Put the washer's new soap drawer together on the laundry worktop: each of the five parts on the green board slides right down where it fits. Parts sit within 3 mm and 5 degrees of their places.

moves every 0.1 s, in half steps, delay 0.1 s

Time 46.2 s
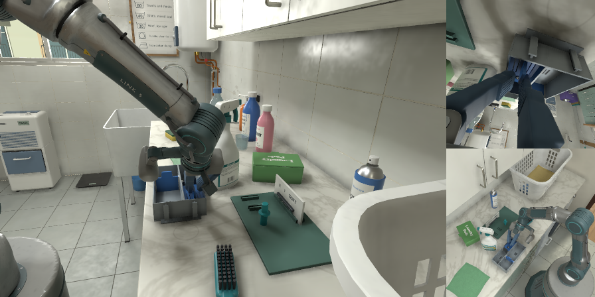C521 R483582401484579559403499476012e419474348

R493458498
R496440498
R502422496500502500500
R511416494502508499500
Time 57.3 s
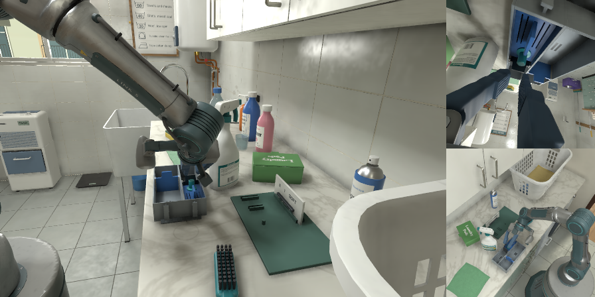C521 R480572410480567572403499475020e418474348

R544442488474500493500
R574476480459500489500
R597504474446500486500
R603516472439500484500
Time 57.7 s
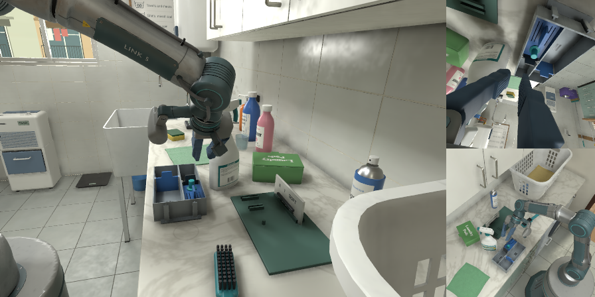C521 R490562407484581556403499474020e415473349

R603516470435500482500
R603516470435500482500
R603514470435500482500
R603514470435500482500
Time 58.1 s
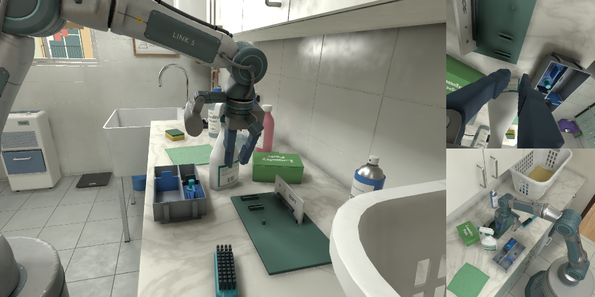C521 R512566401493599516403497474020e427479358

R603512470437498481500
R600512469437498481500
R593510470441500483500
R584508474448500485500
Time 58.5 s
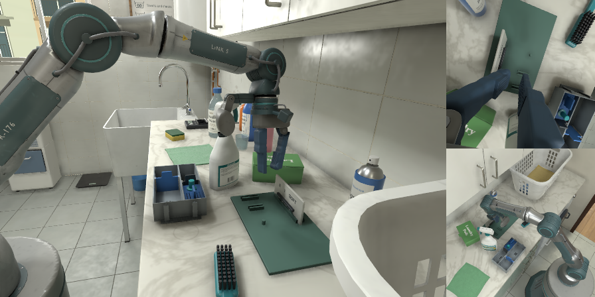C521 R533568396505596472403498475020e443493370

R567508478457500488500
R549510484467498490500
R527514489
R509518493493498498500
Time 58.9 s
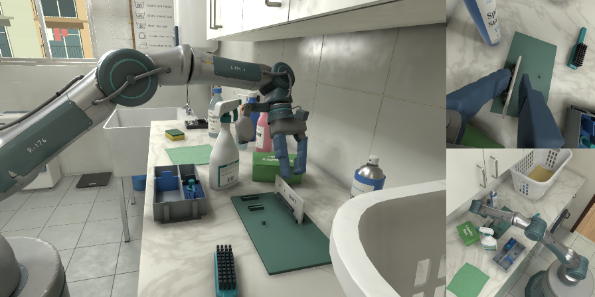C521 R546570393511585448403498475020e454509380

hold
R496504498
R497498500
hold
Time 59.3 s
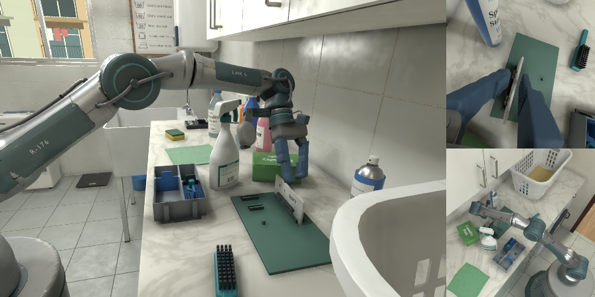C521 R547573392512584447403498475020e455511381

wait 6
R496498495
hold
hold
hold
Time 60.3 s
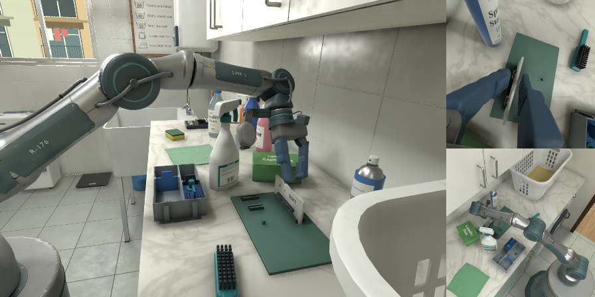C521 R547573392512584447403498475020e455510381

R498504494
R498514491
R500526490
R499534493
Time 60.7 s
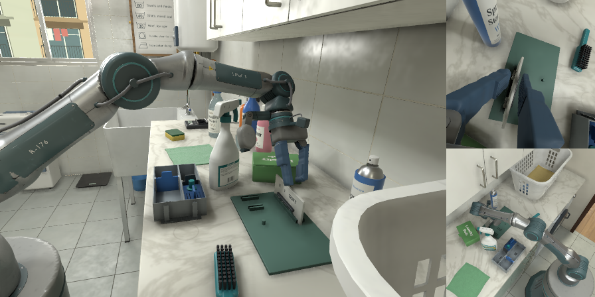C521 R547575391512584447403498475020e455510380

R501532494
R500522497
R499508498
hold
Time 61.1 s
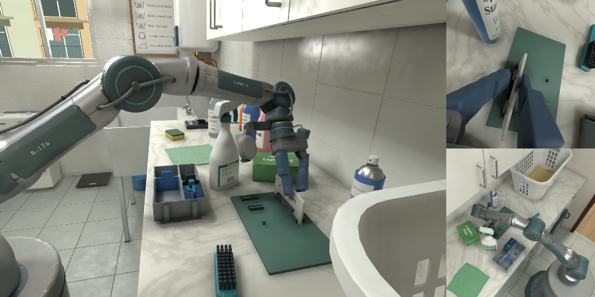C521 R547581390512584447403498475020e456512380

hold
R499496498502500499480
hold
hold
hold
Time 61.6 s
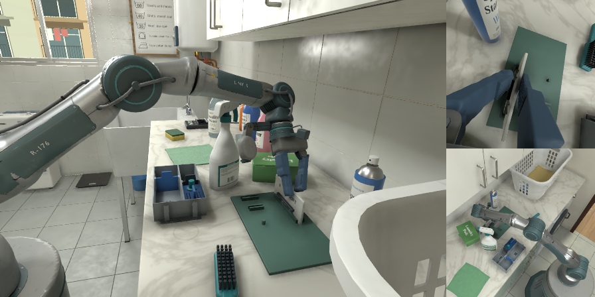C521 R547581390512584448403498475007e456511380

hold
hold
R496488498
R496476498
R496456498
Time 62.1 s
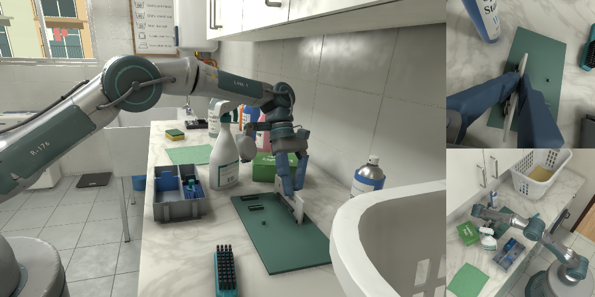C521 R547581390512584447403498475005e456511380

R496440498
R488424497500494500500
R475422494498486501500
R453440492500470500500
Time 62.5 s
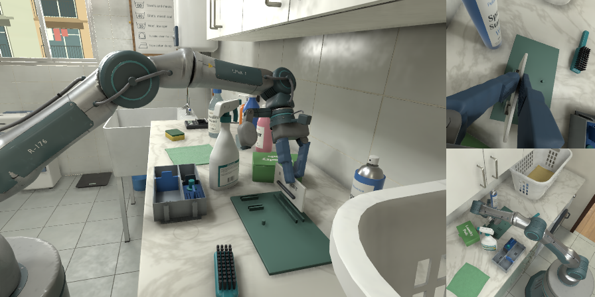C521 R547570390513584448404498473005e454508380

R436470490500458500500
R422488488500448500500
R415494488500440500500
R410494489501436502500
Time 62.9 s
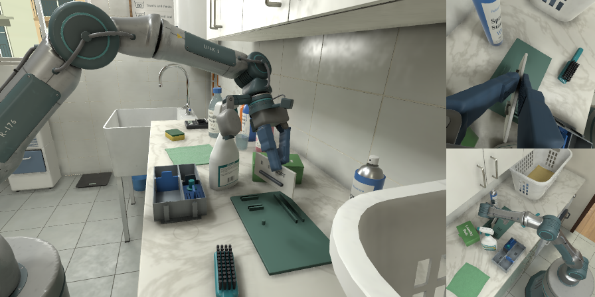C521 R535563389527584453415498448005e437489373

R409494488501436502500
R410494489500438503500
R411496491500438503500
R410494492500436503500
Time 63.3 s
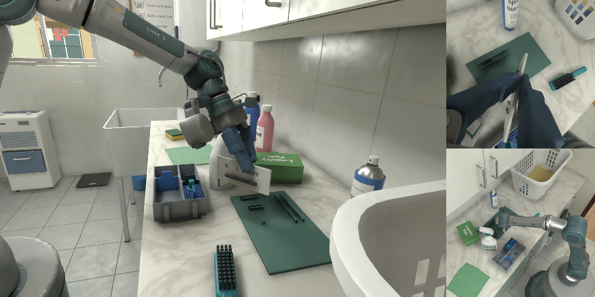C521 R518562386546584470447499415005e412473360

R409494491501436502500
R407494489501438502500
R410496489500440500500
R419500490498446501500
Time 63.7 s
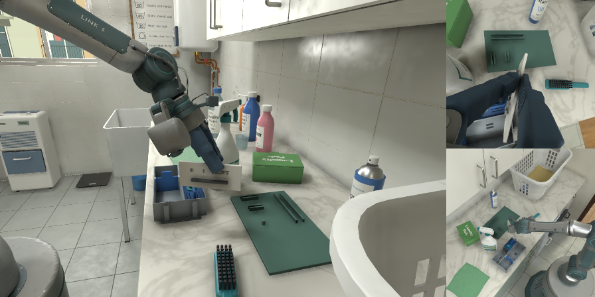C521 R499561385554584493489499401005e390467346

R428506493500456503500
R451516496500470503500
R472528497500482500500
R487532500
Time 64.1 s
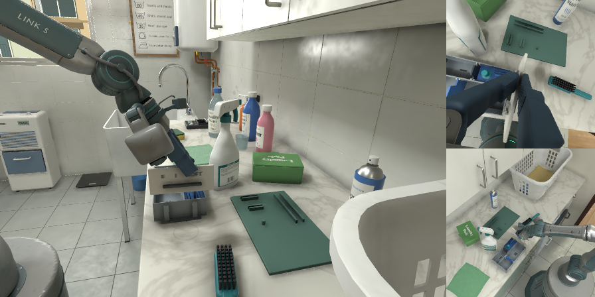C521 R485563383554584510521498402005e375467338

R494526499
R497514500
hold
hold
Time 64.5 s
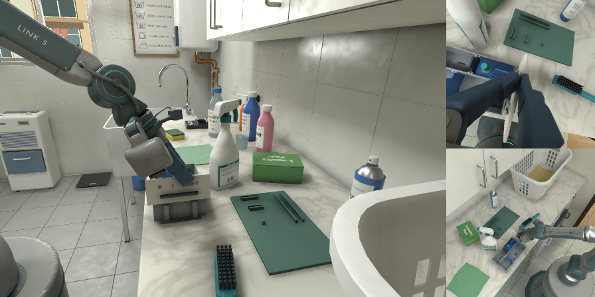C521 R484569383554584512524498403005e376467339

hold
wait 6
R498498501
hold
hold
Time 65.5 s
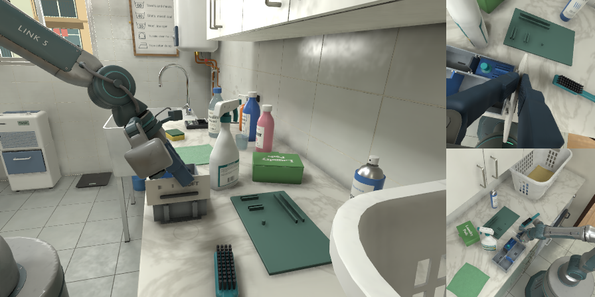C521 R484569383554584512524498403005e376467339

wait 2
R500498500501500502500
R503498500501502502500
R503500500
R500500500
